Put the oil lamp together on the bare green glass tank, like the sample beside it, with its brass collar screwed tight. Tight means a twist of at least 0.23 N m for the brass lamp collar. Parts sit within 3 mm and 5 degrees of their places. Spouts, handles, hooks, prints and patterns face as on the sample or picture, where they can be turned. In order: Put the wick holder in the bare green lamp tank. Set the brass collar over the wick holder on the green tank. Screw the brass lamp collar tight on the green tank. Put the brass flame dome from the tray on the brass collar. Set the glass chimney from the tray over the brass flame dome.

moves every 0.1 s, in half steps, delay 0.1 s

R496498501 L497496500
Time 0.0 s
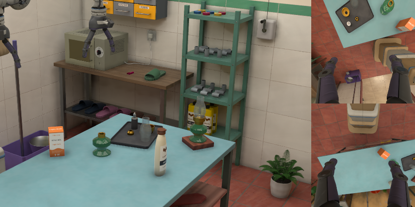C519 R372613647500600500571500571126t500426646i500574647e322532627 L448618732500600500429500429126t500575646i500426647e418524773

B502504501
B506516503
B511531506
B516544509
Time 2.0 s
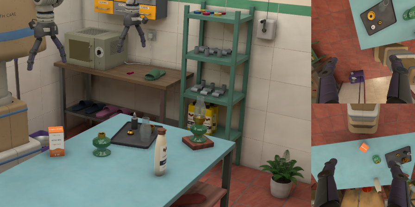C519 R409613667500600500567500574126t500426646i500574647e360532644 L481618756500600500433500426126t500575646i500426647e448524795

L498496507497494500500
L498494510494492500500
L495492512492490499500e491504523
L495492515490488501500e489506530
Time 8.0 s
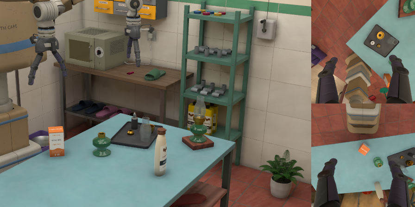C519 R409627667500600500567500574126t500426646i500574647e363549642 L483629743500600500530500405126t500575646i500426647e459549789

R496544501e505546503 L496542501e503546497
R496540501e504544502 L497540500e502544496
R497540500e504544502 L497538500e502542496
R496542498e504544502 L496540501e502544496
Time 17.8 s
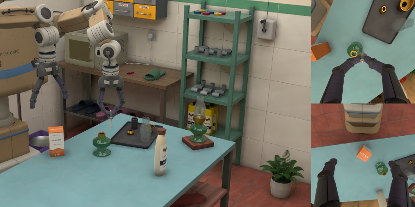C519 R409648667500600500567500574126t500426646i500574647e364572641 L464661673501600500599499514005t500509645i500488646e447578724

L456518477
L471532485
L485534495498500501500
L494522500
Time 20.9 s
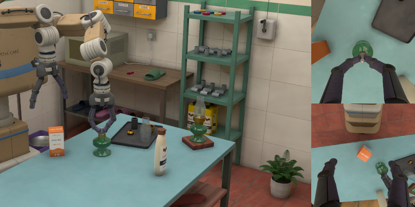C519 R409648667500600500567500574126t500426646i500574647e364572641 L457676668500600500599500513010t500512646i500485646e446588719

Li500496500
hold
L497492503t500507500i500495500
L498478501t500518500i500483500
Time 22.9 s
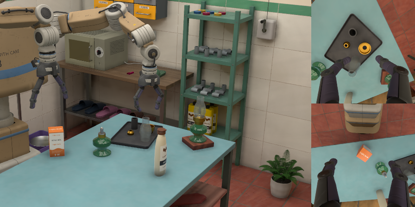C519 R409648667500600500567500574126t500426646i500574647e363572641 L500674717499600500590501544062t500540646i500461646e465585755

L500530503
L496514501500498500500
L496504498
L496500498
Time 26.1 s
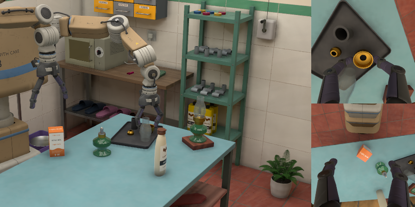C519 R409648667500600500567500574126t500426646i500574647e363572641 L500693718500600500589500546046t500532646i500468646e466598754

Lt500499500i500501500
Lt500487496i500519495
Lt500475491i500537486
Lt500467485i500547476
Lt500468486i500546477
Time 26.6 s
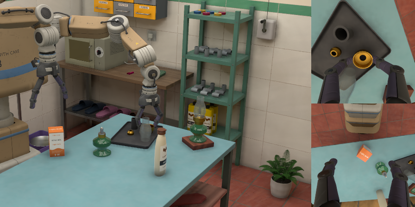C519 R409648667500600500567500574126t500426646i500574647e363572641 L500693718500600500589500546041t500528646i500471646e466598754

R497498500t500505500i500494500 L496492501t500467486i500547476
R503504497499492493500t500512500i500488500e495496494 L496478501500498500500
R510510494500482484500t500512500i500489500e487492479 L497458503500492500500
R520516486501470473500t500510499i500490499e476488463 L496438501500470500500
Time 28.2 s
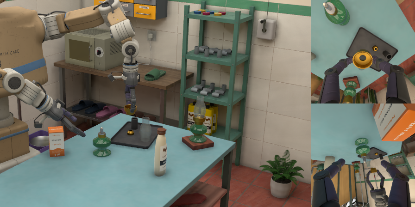C519 R437669654563565543455485588091t500446646i500553647e344599606 L480664695501600500468500595040t500528645i500471646e460579744

R534528479500458460500 L437494438498426501500e469498442
R524518485499472472500 L442494444500432500500e468502443
R513512491500482482500 L449494452500440500500e470508449
L463496466498458501500e479510463
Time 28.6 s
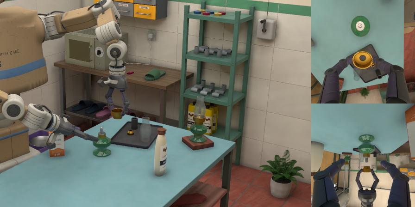C519 R444674651563549560432498573090t500446646i500553647e346612609 L469663682500600501426500568040t500528645i500471646e454578733

L478496480498474501500
L487496490498486501500
R498498501 L493498498499494498500
hold
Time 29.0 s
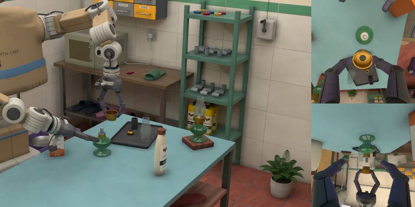C519 R444675650563548562430499571090t500446646i500553647e347614610 L465663677499600500416500554040t500528645i500471646e452579729

L498496501500500500500
R498496501499500498500
L497498503
hold
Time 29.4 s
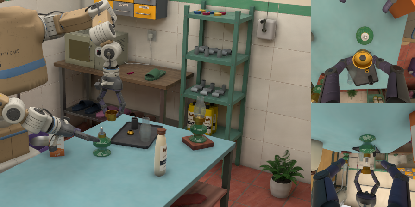C519 R444675650563548562430500572090t500446646i500553647e347614610 L465663677500600500416500554040t500528645i500471646e451579728

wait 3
R495496504
R495494504 L498498504
hold
hold
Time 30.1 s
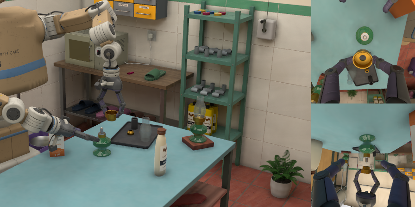C519 R444675650563548562430500572090t500446646i500553647e347614610 L465663677500600500416500554040t500528645i500471646e452579729

hold
R503508513t500504500i500495500 L489498493500498500500
R512518529t500515500i500478499 L479498481500496500500
R523534546t500506500i500492500 L463500466500494500500
R531542555t500518499i500474497 L456506461500492500500
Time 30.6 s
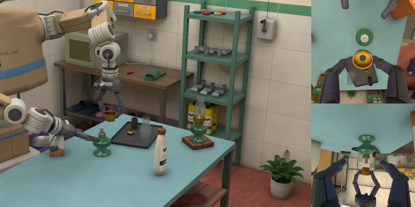C519 R445677653563548562430500571079t500451646i500547647e348615612 L463663675500600500415500553040t500528645i500471646e450580727

R538546560t500495500i500509500 L461524467500492500500
R538540554500500500500 L477540483499494498500
R529530541 L490538495499496498500
R519520528499500498500i500507500 L496526501
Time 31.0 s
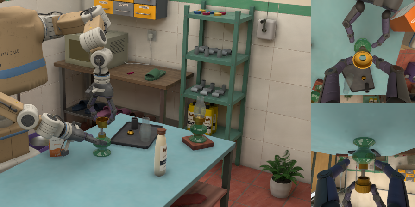C519 R453686664562547562430499571070t500455646i500541647e356624624 L456668669500600500412500548040t500528645i500471646e446584720

R508508512 L498510501500498500500
L497504503500498500500
hold
hold
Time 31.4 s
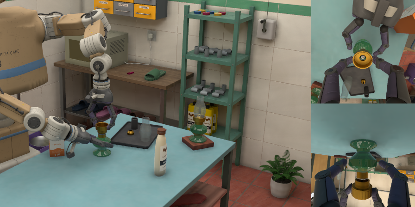C519 R456689667563547562429500571080t500451646i500548647e359627630 L456672668500600500412500547040t500528645i500471646e446587719

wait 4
R496496501
hold
hold
L498498501
L497502500
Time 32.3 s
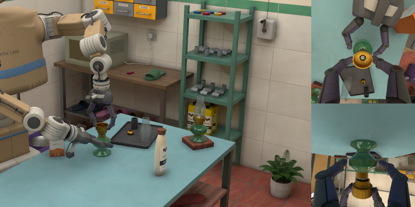C519 R456689667563547562430500571080t500451646i500548647e359627629 L456672668500600500412500547040t500528645i500471646e446587719

R496496501 L496506501
L496508501
L497506503
L497506503
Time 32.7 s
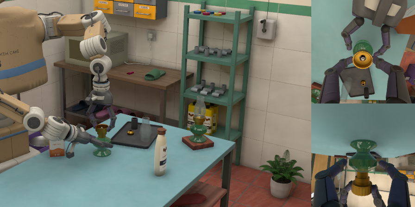C519 R455689667563547562430500571080t500451646i500548647e359627629 L456674668500600500412500547040t500528645i500471646e446588719

L497506503
L497508503
hold
L497496503
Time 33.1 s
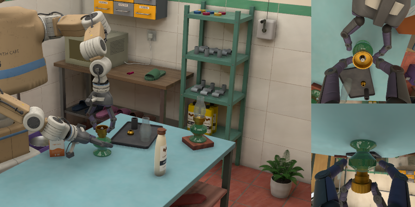C519 R455689667563547562430500571080t500451646i500548647e359627629 L456675668500600500412500547040t500528645i500471646e446589719

hold
hold
hold
hold
hold
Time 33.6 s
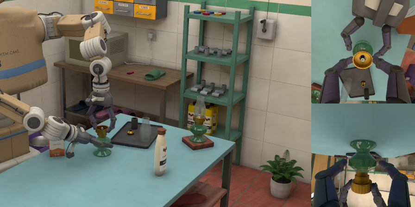C519 R455689667563547562430500571080t500451646i500548647e359627629 L456675668500600500412500547040t500528645i500471646e446588719

Rt500506500i500495500 L498498504
R496496501
Ri500495500 L498498504500502500500
Rt500504500i500495500 L497498503500506500500
Rt500504500i500495500 L497498503500516500500
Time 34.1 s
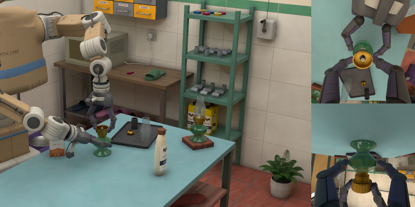C519 R455689667563547562430500571070t500457646i500543647e359627629 L456675668500600500412500548040t500528645i500471646e446588719

Rt500499500i500495500 L497500503500534500500
Ri500495500 L497500503500566500500t500468487i500547475
Rt500507499i500490499 L497502503500596500500
Rt500523496i500472493 L498502504501612502500
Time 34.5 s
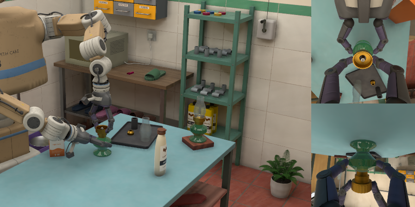C519 R455689667563547562430500571067t500456646i500539647e359627629 L456675668500600500432500574040t500528645i500471646e446587719

Rt500535491i500456484 L498502504501618502500e486480493
Rt500536490i500452481 L498502504500618500500e489488493
Rt500537489i500451480 L498500504500618500500e496502495
L500502503500616500500
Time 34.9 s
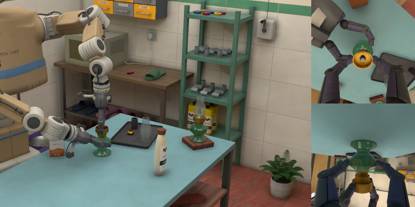C519 R455689667563547562430500571061t500460646i500538646e359627629 L456675668500600500507500600040t500528645i500471646e445583719

L498502501500618500500e494504492
L498500501502616499500e496510493
L498502501500618500500
L498502501500616500500e495504494
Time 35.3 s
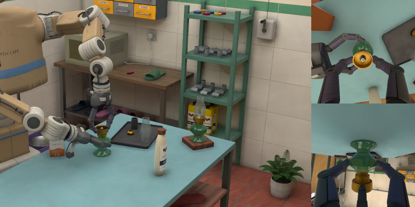C519 R455689667563547562430500571061t500460646i500538646e359627629 L456675668500600500578500562040t500528645i500471646e445583719

L498500501499616498500e499510496
L498500501499616498500
L498502501500618500500e495504494
L498502501502616499500e494506492
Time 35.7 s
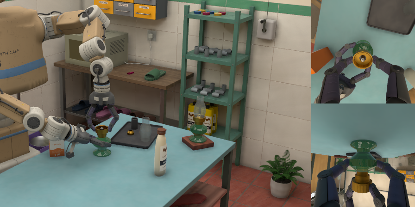C519 R455689667563547562430500571061t500460646i500538646e359627630 L457675668500600500600500495040t500528645i500471646e445583719

L497500500502618499500e496512493
L496500501500616500500
L497502503500618500500e500508497
L497502503500618500500e499510496
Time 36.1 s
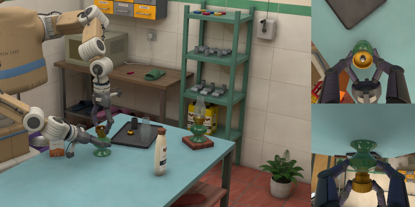C519 R455689667563547562430500571061t500461646i500538646e359627629 L457675668500600500565501424040t500528645i500471646e444583718

L497502503500614500500
L497500503500616500500e495504494
L497502503499616498500e500510497
L497502503500618500500e499510496
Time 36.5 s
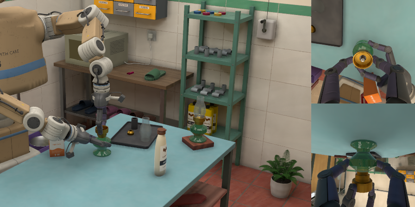C519 R455689667563547562430500571061t500461646i500538646e359627629 L456675668500600500479500402040t500528645i500471646e444583718

L497500503500618500500e499510496
L497502503500618500500
L497502503500618500500e497502497
L497500503500618500500
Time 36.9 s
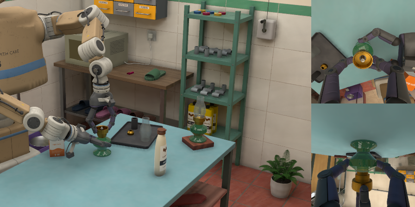C519 R455689667563547562430500571061t500461646i500538646e359627629 L456675668500600500414500449040t500528645i500471646e444583718

L497500503500612500500
L497500503500586500500
L498498504500558500500
L498498504500530500500
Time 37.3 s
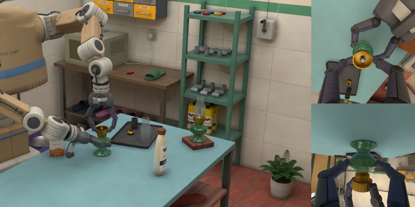C519 R455689667563547562430500571061t500461646i500538646e359627629 L456676668500600500401500515040t500528645i500471646e443580718

hold
L497498503500502500500
hold
hold
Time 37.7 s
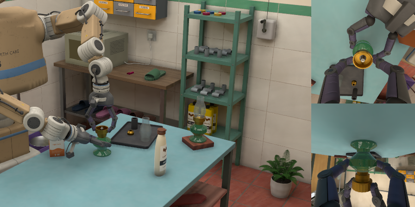C519 R455689667563547562430500571061t500461646i500538646e359627629 L456675668500600500403500524040t500528645i500471646e442579718

Lt500475492i500537484
L498498501500498500500t500491498i500514497
L498496501500496500500t500501500i500499500
L497496503500490500500t500503500i500497500
L498494501500462500500t500504500i500496500
L498494501500430500500t500506500i500495500
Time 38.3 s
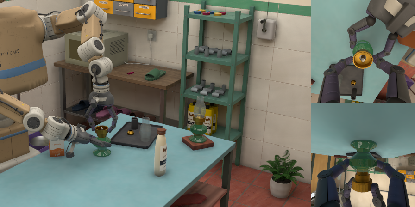C519 R455689667563547562430500571061t500461646i500538646e359627629 L456675668500600500402500522044t500530646i500469646e442579718

L498494501500404500500
L498494501500392500500
L497496503500384500500
L497496503499384498500
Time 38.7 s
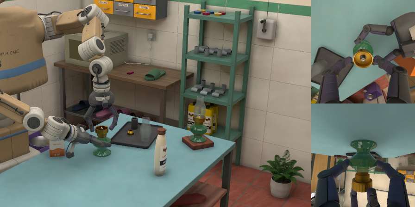C519 R455689667563547562430500571061t500461646i500538646e359627629 L456675668500600500408500461055t500536646i500464646e444583719

L497496503500384500500i500500501
L497496503500382500500
L498498501500384500500e496518493
L497498503502384499500e496508493
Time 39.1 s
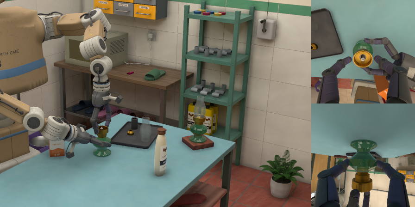C519 R455689667563547562430500571061t500461646i500538646e359627629 L456674668500600500466500406056t500536646i500464647e446587719

L497498503500386500500e495506494
L497498503500382500500e496502495
L498498504500384500500
L497496503500384500500e496504495
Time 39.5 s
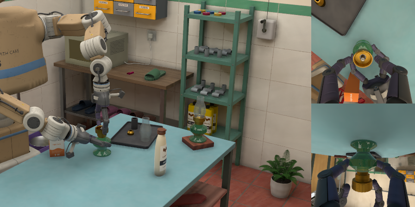C519 R455689667563547562430500571061t500461646i500538646e359627630 L456674668500600500546500411056t500536646i500464647e446588719

L497496503500384500500e496502495
L497498503500384500500e492500494
L497498503500382500500
L497496503500382500500e495506494
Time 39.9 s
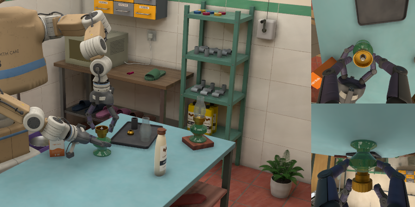C519 R455689667563547562430500571061t500461646i500538646e359627629 L456674668500600500593500463056t500536646i500464647e446588719

L497496503500386500500e496498495
L497498503500384500500
L497498503500382500500e495506494
L498498504500382500500e492500494
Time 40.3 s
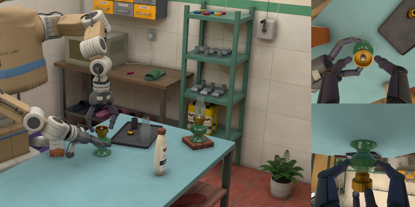C519 R455689667563547562430500571061t500461646i500538646e359627629 L456674668500600500585500552056t500536646i500464647e446588719

L497496503500384500500e493494495
L497498503500384500500
L497498503500384500500e495506494
L497498503500384500500e500502497
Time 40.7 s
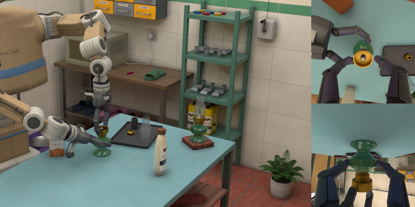C519 R455689667563547562430500571061t500461646i500538646e359627629 L456674668500600500529500596056t500536646i500464647e446588719

L497496503500386500500e496502495
L497496503500386500500
L497498503500394500500
L497498503499408498500e500516497
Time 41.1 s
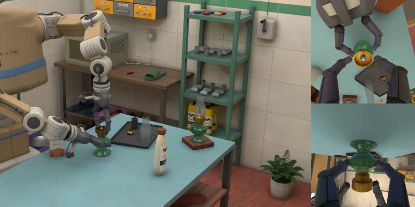C519 R455689667563547562430500571061t500461646i500538646e359627629 L456674668500600500441500581056t500536646i500464647e446588719

L497498503499442498500
L497496503500474500500
hold
hold
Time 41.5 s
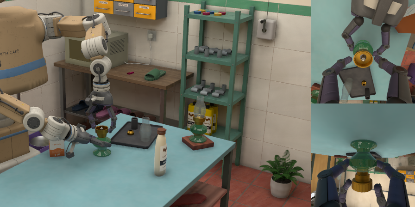C519 R455689667563547562430500571061t500461646i500538646e359627629 L456674668500600500412500547056t500536646i500464647e447590719

hold
L498500504t500495501i500505500
L498502504
L498500504500502500500t500495500i500505500
L497498503500506500500t500494500i500506500
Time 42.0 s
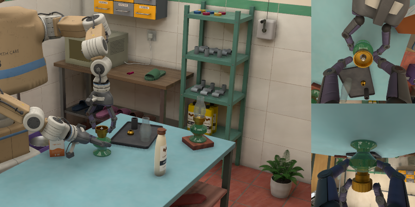C519 R455689667563547562430500571061t500461646i500538646e359627629 L456675668500600500412500547049t500533646i500467647e447591719

L497498503499516498500t500494500i500506500
L497498503499534498500t500499499i500502499
L497500503500566500500t500487496i500520494
L497502503500598500500t500474490i500537484
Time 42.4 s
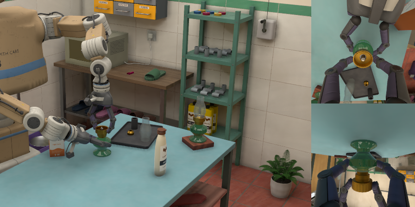C519 R455689667563547562430500571061t500461646i500538646e359627629 L456675668500600500418500557044t500530647i500469647e447590719

L497500503500610500500t500466485i500547475e492480497
L497498503500614500500t500467486i500546476
L497498503500618500500i500547476
L497498503500616500500
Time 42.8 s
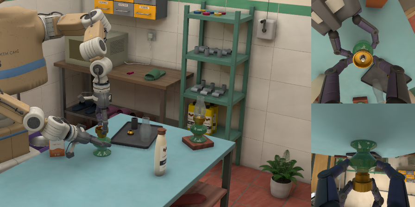C519 R455689667563547562430500571061t500461646i500538646e359627629 L456675668500600500467500595040t500528645i500471646e446586719

L497498503500616500500
L497498503500616500500e492496494
L497498503500616500500e495504494
L497498503500614500500e498510494
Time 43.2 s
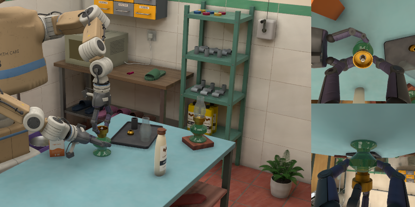C519 R455689667563547562430500571061t500461646i500538646e359627629 L456676668500600500556500583040t500528645i500471646e445583719

L497498503500616500500
L498498501500616500500e495504494
L497498503500618497500e499510496
L497498503499618498500
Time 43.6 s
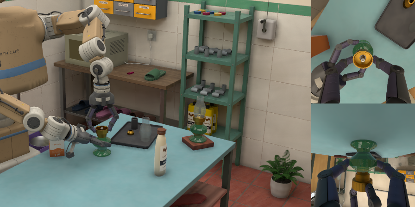C519 R455689667563547562430500571061t500461646i500538646e359627629 L456676668499600500599501516040t500528645i500471646e444583719

L498498504500618500500e495504494
R496496501 L500498503500616500500e495506494
L497498503500616500500e499510496
L497498503499616498500
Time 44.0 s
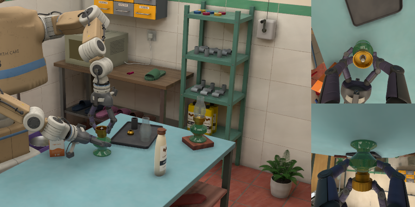C519 R455689667563547562430500571061t500461646i500538646e359627629 L456676668499600500579500439040t500528645i500471646e445583719

L497498503499614498500e495504494
L498498504502616499500e499510496
L498498501500616500500
L500498503500616500500e496502495
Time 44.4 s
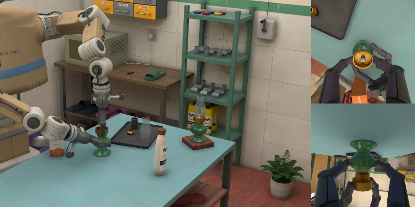C519 R455689667563547562430500571061t500461646i500538646e359627629 L456676668500600500508500400040t500528645i500471646e445584719

L498498504499618498500e497502497
L497498503500616500500e499510496
L498498501500616500500
L498498501500618500500e493496495
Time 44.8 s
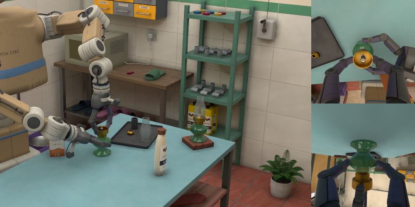C519 R455689667563547562430500571061t500461646i500538646e359627629 L456676668500600500433500425040t500528645i500471646e445583719

L497498503499614498500
L497498503500612500500
L500496503500588500500
L498494501500558500500
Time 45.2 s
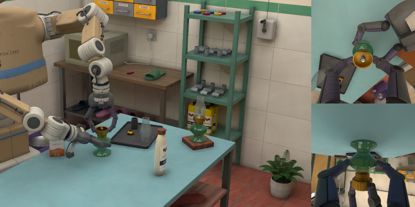C519 R455689667563547562430500571061t500461646i500538646e359627629 L456676668500600500400500497040t500528645i500471646e443581718

L498494501500528500500
hold
hold
L497496503
